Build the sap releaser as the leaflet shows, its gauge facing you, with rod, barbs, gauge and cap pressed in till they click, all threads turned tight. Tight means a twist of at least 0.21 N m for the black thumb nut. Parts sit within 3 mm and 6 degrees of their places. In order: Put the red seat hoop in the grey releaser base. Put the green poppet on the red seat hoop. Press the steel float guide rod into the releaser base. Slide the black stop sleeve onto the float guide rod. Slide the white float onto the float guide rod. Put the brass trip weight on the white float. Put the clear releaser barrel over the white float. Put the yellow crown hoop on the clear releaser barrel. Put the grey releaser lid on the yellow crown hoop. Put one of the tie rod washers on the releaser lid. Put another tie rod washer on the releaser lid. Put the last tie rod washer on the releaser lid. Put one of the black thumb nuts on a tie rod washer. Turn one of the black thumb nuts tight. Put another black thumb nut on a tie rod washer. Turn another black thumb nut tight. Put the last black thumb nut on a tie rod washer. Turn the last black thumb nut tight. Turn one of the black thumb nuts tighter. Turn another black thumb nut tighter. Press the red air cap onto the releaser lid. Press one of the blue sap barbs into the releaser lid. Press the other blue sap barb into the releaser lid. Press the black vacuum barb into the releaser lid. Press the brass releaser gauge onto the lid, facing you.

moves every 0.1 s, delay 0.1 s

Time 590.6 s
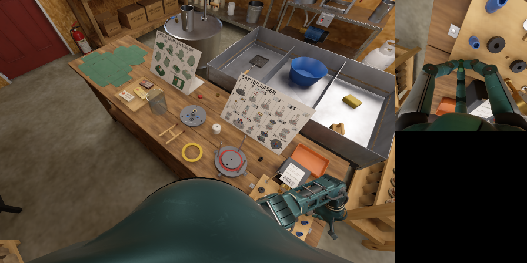C557 R625701274500600500432500574010t500486653i512507653m490506654e552628266 E501557

Rt500506497i491495495m510494494
Rt500510494i485491490m517490490
Rt500511494i483491490m517490490
Rm516491491
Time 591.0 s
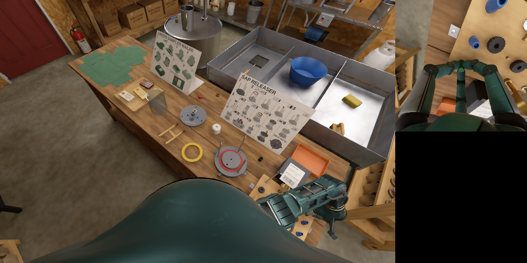C557 R625701274500600500432500574007t500487652i511506652m491505652e552628266 E501557

hold
Ri483491490
Rt500511494m517491490
Rt500512494i483491490
R500498500i482490489m518490489
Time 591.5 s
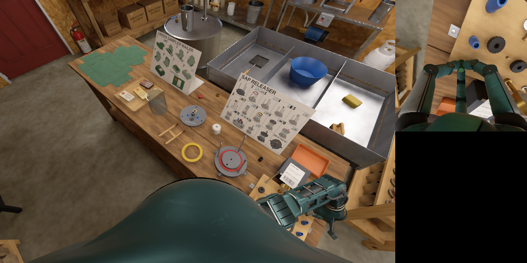C557 R625701274500600500432500574007t500488652i511506652m491505653e552628266 E501557

R500489500m518490489
R499478500t500513493i481490488
R499471501i481490488m519490488
R498469504500499501500t500514492i480489487m520490487
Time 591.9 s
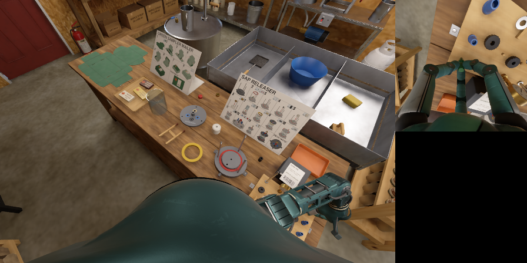C557 R625694274500600500432500574007t500488652i511506652m491505653e551629265 E501557

R493469512500495501500t500515492i478488486m521489486
R488471521499490500500i478488486m521489486
R482470528499486500500i478488486m521489486
R478467532500484500500i478488486m521489486
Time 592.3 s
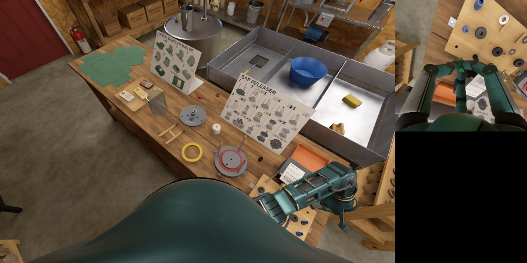C557 R621681281500600499425501566007t500488652i511506652m491505653e548630267 E501557

R473467536501482501500
R469468539500479501500i478489486m522489486
R466469540500478500500i478489486m522489486
R464470538500478500500i478489486m522489486
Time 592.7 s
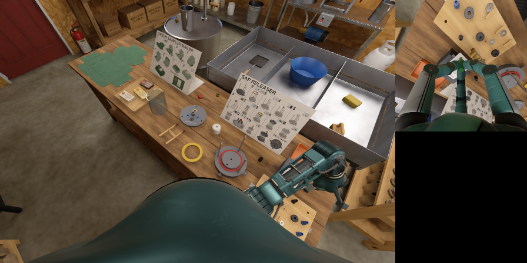C557 R609667297501600500409501542007t500488652i511506652m491505653e542633271 E501557

R463474535500478501500i478489486m521489486
R461479533500477501500i478489486m522489486
R456489533500475500500i478489486m522489486
R451498534500473500500i478489486m522489486
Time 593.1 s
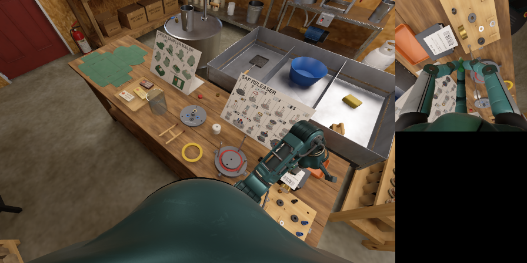C557 R593656312502600500400502509007t500488652i511506652m491505653e534635276 E501557

R447504531500472501500i478489486m522489486
R445507528500471501500i478489486m522490486
R444508524501471500500i478489486m522490486
R444508520501471500500i478489486m522490486
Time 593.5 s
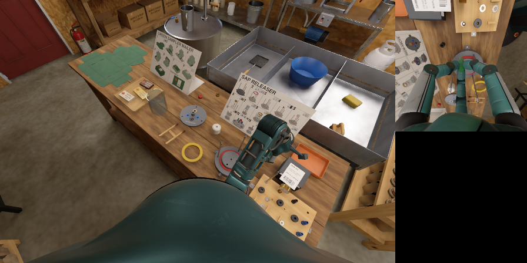C557 R570658325502600500406502467007t500488652i511506652m491505653e523639276 E501557

R446508515500472501500i478489486m522490486
R449508511500473501500i478489486m522490486
R457511507500477500500i478489486m522490486
R466515504500482500500i478489486m522490486
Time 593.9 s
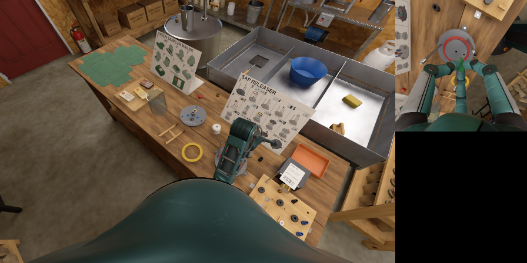C557 R547661331503600501427502432007t500488652i511506652m491505653e512644271 E501557

R479522502500489501500i478489486m522490486
R490529501500495501500i478489486m522490486
R497535500500498501500i478489486m522490486
R499538499i478489486m522490486
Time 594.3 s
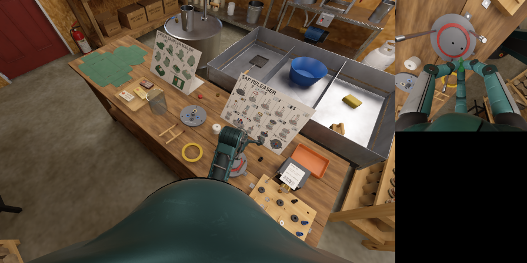C557 R539672332502600500438502422007t500488652i511506652m491505653e507646264 E501557

R500537499i478489486m522490486
R500534500i478489486m522490486
R500526500i478489486m522490486
R500518500i478489486m522490486
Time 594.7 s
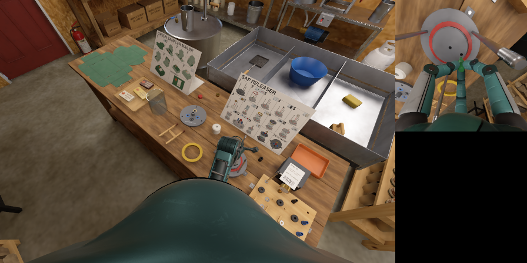C557 R539687332502600500438501422007t500488652i511506652m491505653e505647258 E501557

R500509500i478489486m522490486
R500503500i478489485m522490485
Ri478489485m522490485
Ri478489486m522490486
Ri478489486m522491486
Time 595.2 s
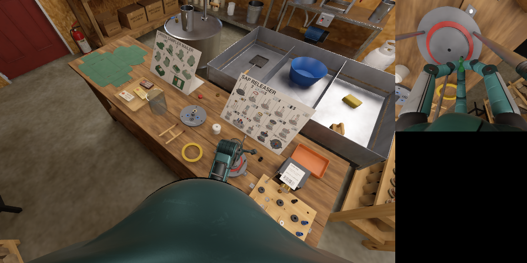C557 R539691332502600501438502422007t500488652i511506652m491505653e504647257 E501557

R500501499i478489486m522491486
R499502499501500500500i478489486m522491486
R499502499i478489486m522491486
R500501500i478489486m522491486
R500502500i478489486m522491486
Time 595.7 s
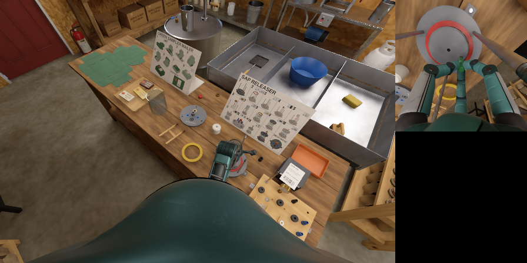C557 R538692331502600502438502422007t500488652i511506652m491505653e504647256 E501557

R500503500i478489486m522491486
R500504500i478490486m522491486
R500505500i478490486m522491486
R500505500i478490486m522491486
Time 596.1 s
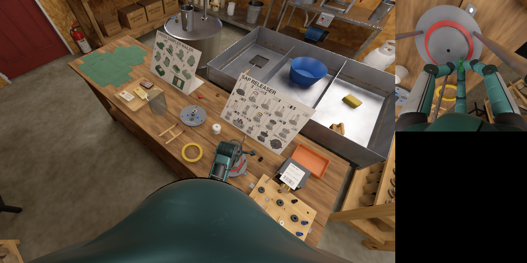C557 R538693331502600501438502422007t500488652i511506652m491505653e504647256 E501557

R500504500i478490486m522491486
Ri478490486m522491486
Ri478490486m522491486
Ri478490486m523491486
Ri478490486m523491486
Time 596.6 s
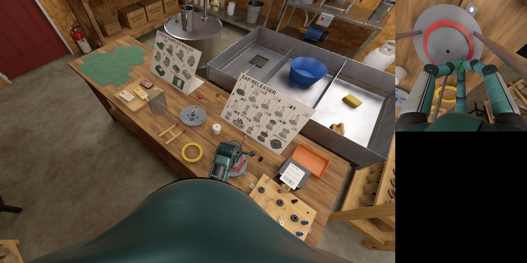C557 R538694331502600501438502422007t500488652i511506652m491505653e504647256 E501557

R500501500i478490486m523492486
R500506500i477490485m523492485
R500510500i477490485m523492485
R500510500i477490486m523492486
R500508500i477490486m523492486
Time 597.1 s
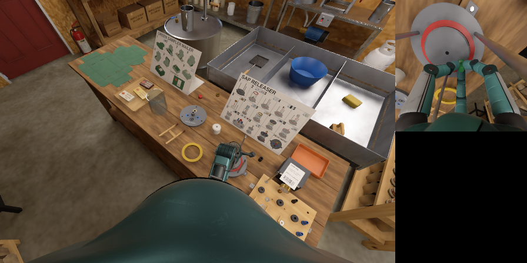C557 R538697331502600501438502422007t500488652i511506652m491505653e503647255 E501557

R500505500i477490486m523492486
Ri477490485m523492486
Ri477490485m523492486
Ri477490485m523492486
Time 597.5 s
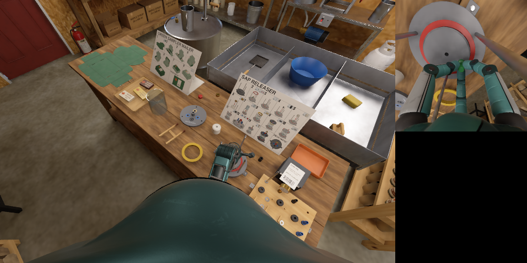C557 R538699332502600502438502422007t500488652i511506652m491505653e503647255 E501557

Rt500511494i482492490m517494490
Rt500504498i494497497m506498497
R500500500t500499500i501500500m499500500
Rt500499500
Rt500498500i501501500m499501500
Rt500498500i502501500m498501500
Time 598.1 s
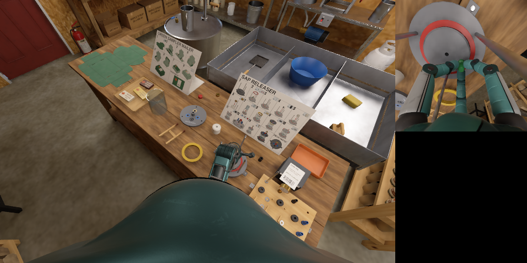C557 R538698331502600501438502422011t500485652i513507653m489506653e503647255 E501557

Rt500495500i505503500m494503500
Rt500493500i507504500m491505500
Rt500495500i505503500
Rm496502500
Rt500499500
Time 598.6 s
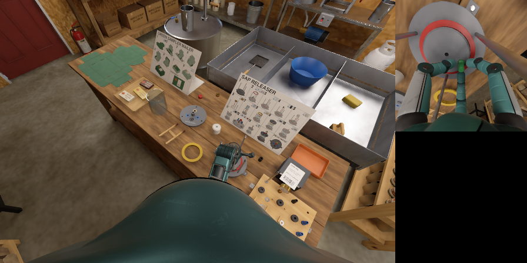C557 R538699331502600501438502422026t500479652i519511653m482510653e503647255 E501557

R500494500
R500484500
R500473500
R500463500
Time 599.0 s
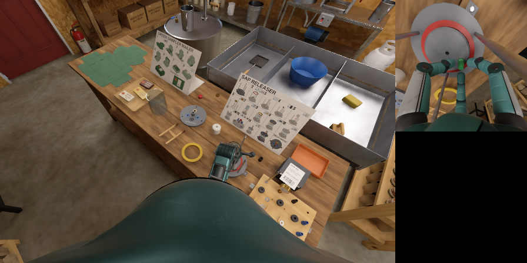C557 R538695331502600502438502422028t500478652i519511653m481511653e503647255 E501557

R500455500t500496500i503502500m497502500
R500451500
R500454500
R500459501
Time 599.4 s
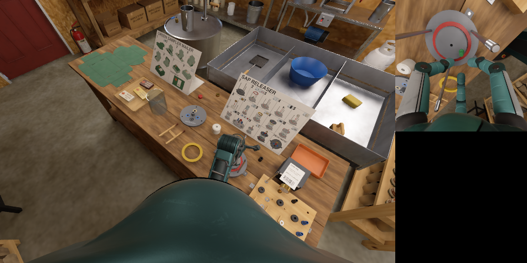C557 R538677331502600502438503422033t500475652i521512653m479512653e505647260 E501557

R504467499499501501500
R510475496499503501500
R521482491499506500500
R532488486499510500500
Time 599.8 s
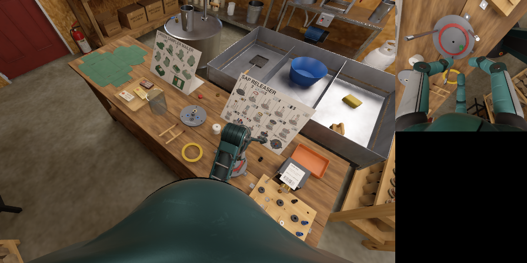C557 R540662330501600502436502423035t500474652i522513653m478513653e509645267 E501557

R542491481500513501500
R548493478500515501500
R551493476499516500500
R551494476499516500500
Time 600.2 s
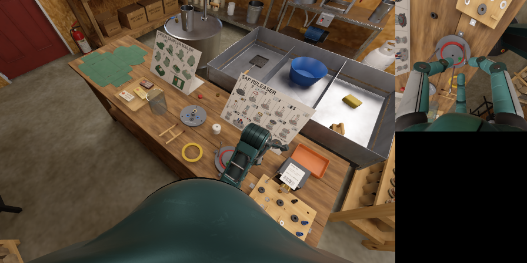C557 R557658323500600501423501436035t500474652i522513653m478513653e515644269 E501557

R548496478499515500500
R544500480499514500500
R536506483499512499500
R527512487500509499500
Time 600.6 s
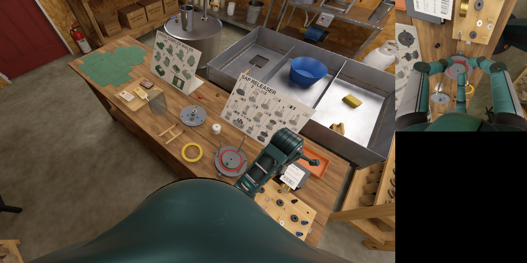C557 R578657313499600500411499455035t500474652i522513653m478513653e525641270 E501557

R516515492500505499500
R507515497500502500500
R501511500
hold
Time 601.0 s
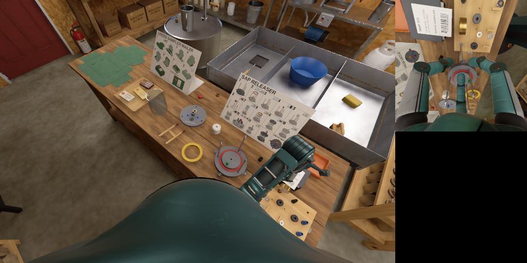C557 R586662309499600500407499463035t500474652i522513653m478513653e527641268 E501557

R499501500500500499500
hold
hold
R500504500
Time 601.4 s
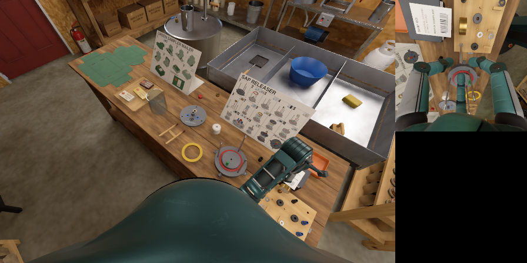C557 R586664309500600500407500463035t500474652i522513653m478513653e526641268 E501557

R500512500
R499521499
R499527499
R499529499
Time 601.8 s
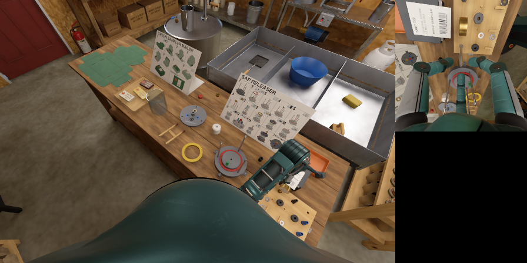C557 R586668309500600500407500463035t500474652i522513653m478513653e524642266 E501557

R500529500
R500526500
R500523500
R500518500
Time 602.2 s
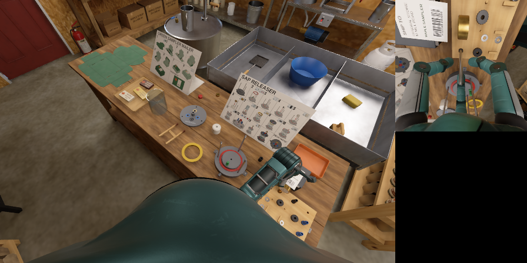C557 R586681309500600500407499463035t500474652i522513653m478513653e521644263 E501557

R500513500
R500508500
hold
hold
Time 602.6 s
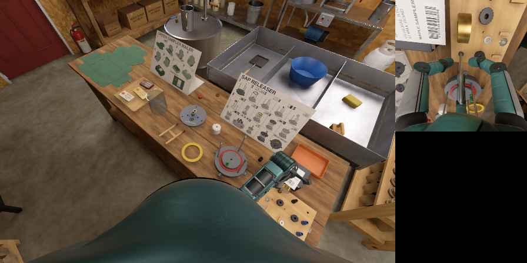C557 R586687309500600500407500463035t500474652i522513653m478513653e519644262 E501557

Ri499499500m501499500
Rt500505500i495497500m505497500
hold
Rt500505500i495497499m505497499
Rt500505500i495497499m506497499
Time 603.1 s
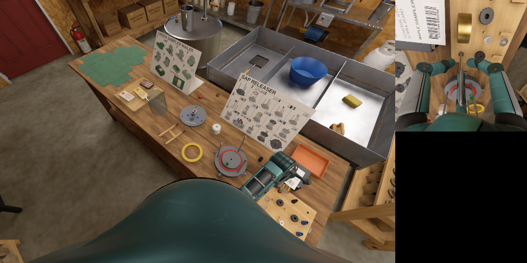C557 R586687309500600500407500463026t500478652i518511653m482510653e519644262 E501557

Rt500505500i495497500
Rt500505500m504498500
Rt500505500i496498500m504498500
Rt500505500i495497500m504498500
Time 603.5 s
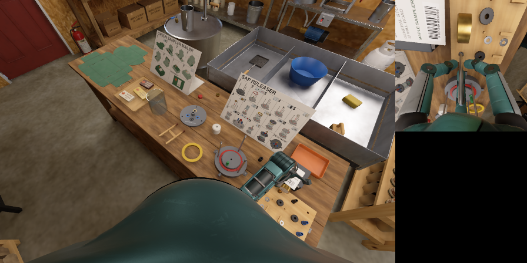C557 R586687309500600500407500463014t500484652i513508653m487507652e519644262 E501557

Rt500505500m504498500
Rt500505498i493496497m506496497
Rt500513493i483490489m517490489
Rt500518489i476486482m523486483
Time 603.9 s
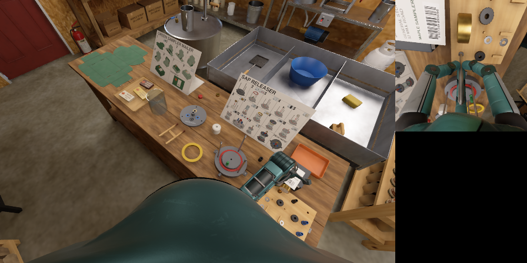C557 R586687309500600500407500463004t500489652i509505652m491505652e519644262 E501557

Rt500516491i480488485m520488486
Rt500515491
Ri481489486
hold
Ri480488486
R500493500i480488485
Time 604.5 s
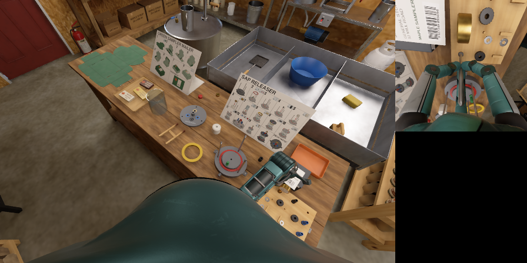C557 R586687309500600500407500463002t500491651i508505652m492505651e519644262 E501557

R500483500m520488485
R499476502
R498473504
R494476514
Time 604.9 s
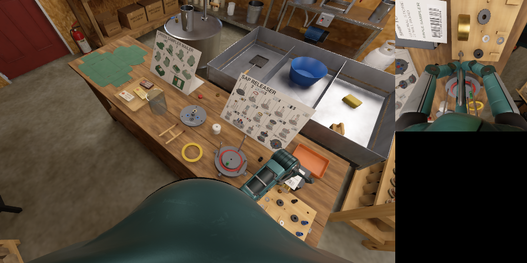C557 R586681309500600500407500463002t500491651i508505652m492505651e520644263 E501557

R488482527
R480488539
R472492546
R462494545
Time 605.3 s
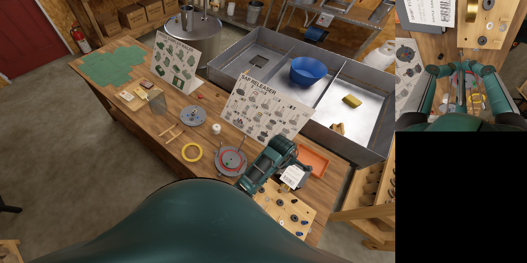C557 R581673320500600500407500463002t500491651i508505652m492505651e522642270 E501557

R453494538
R449496526500500501500
R449499515
R455506508
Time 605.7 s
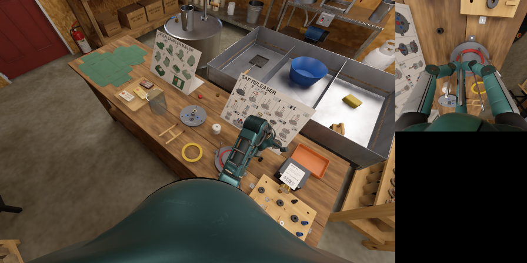C557 R562671336500600500407500463002t500491651i508505652m492505651e517641277 E501557

R464511504
R477514502
R490515501
R497512500
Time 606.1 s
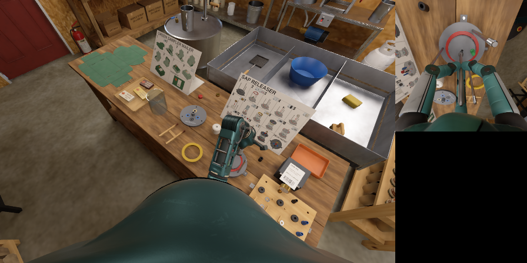C557 R546675338500600500407499463002t500491651i508505652m492505651e510643275 E501557

hold
Rt500516491i480488485m520488485
hold
hold
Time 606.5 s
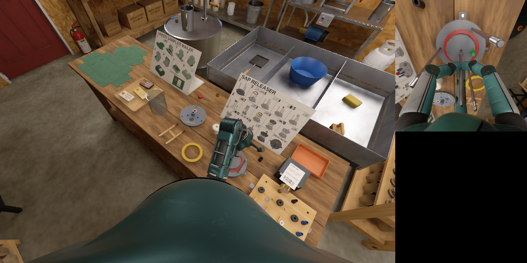C557 R545678338499600499407499463002t500491651i508505652m492505651e509643274 E501557

R500501500
R500502500499500499500
R499502500
hold
R500501500
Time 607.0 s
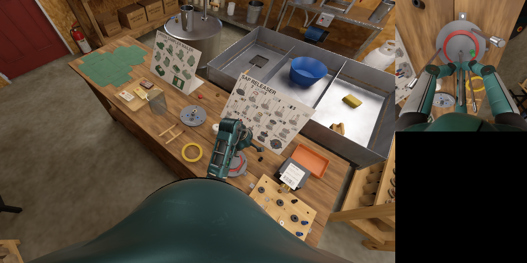C557 R545678338500600499407499463002t500491651i508505652m492505651e509643274 E501557

R500503500
R500504500
R500504499
R500504499
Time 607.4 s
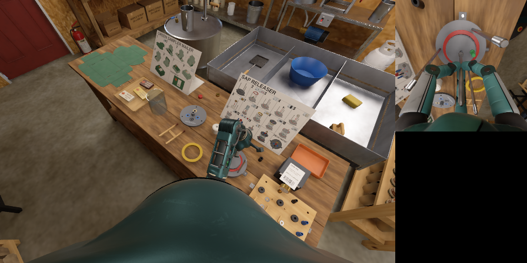C557 R545680338500600499407499463002t500491651i508505652m492505651e509643274 E501557

R500504500
R500503500
hold
hold
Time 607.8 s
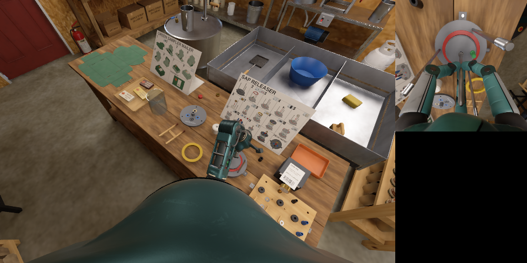C557 R545681338500600499407499463002t500491651i508505652m492505651e509643273 E501557

R500500500
R500502500
R500505500
R500507500
R500508500
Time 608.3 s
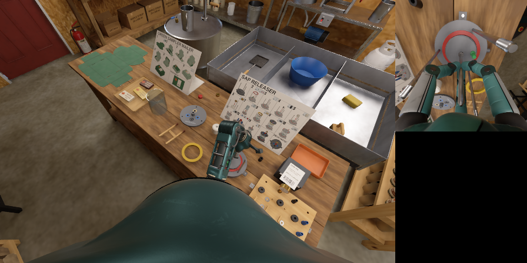C557 R545682338500600499407499463002t500491651i508505652m492505651e509643273 E501557

R500507500
R500506500
R499505500
R499507499
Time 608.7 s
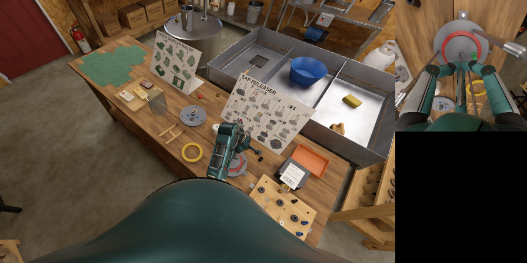C557 R545685339500600499407500463002t500491651i508504651m492505651e509644272 E501557

R500510499t500517490i480487485m521487485
R500511499i479487485m521487485
Ri478486484m522486484
Rt500518489i476486482m524486482
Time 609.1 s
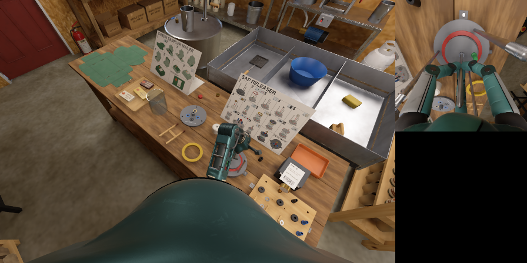C557 R546686339501600500407500463001t500491651i508504651m492504651e509644273 E501557

R500506499
R500501499
R500496500
R500493500
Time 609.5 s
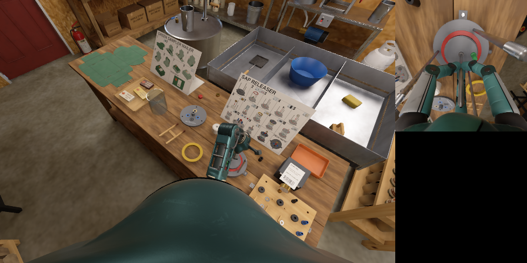C557 R545685339500600499407500463001t500491651i508504651m492505651e509644272 E501557

R501493500
hold
Rt500517489i477487482m523487482
hold
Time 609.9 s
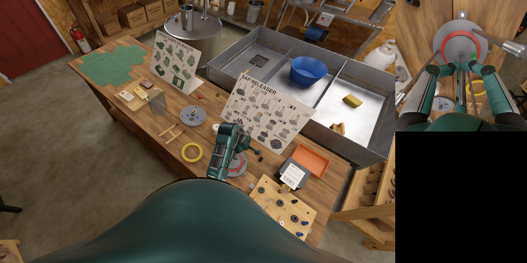C557 R545685338500600498407499463002t500491651i508505652m492505651e508644271 E501557

Rt500516490i478488483m522487483
R500497500m522487484
R500499500t500512493i483490488m517490488
R500500500t500504498i494497497m506497497
Rt500499500i501500500m499500500
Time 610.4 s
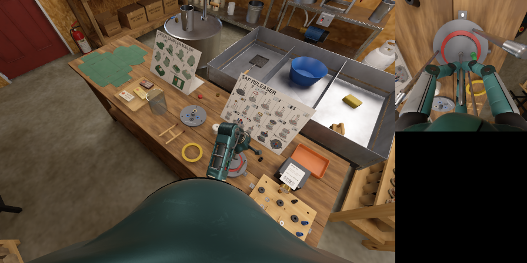C557 R545685338500600499407499463002t500491651i508505652m492505651e508644272 E501557

Rt500499500m499501500
Rt500498500i501501500m499501500
Ri501501499m498501499
Rt500494500i505503499m495503500
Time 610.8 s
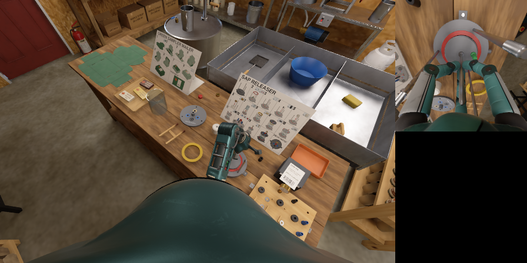C557 R545685338500600499407500463007t500489652i510506653m490506652e509644272 E501557

R500500499t500492500i508505499m493504500
Rt500493501i507504501m494504501
hold
hold
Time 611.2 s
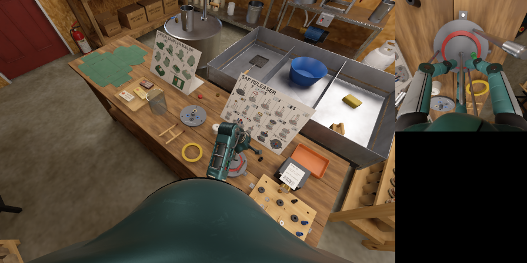C557 R545685338500600499407500463022t500481652i517510652m484509652e509644272 E501557

Rt500499500
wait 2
R500489500
R500476500t500497500i502501500m497502500
R500464501t500493500i506504500m493504500
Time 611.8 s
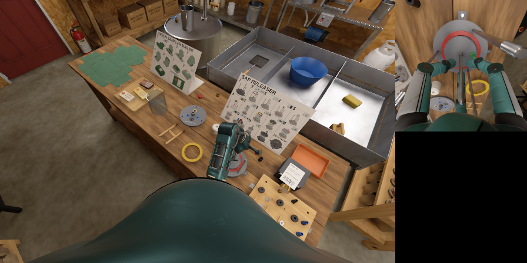C557 R545683338500600499407499463025t500479652i518511653m482510652e509644272 E501557

R500458500
R501459500t500496500
R503465500
R513473501499501500500
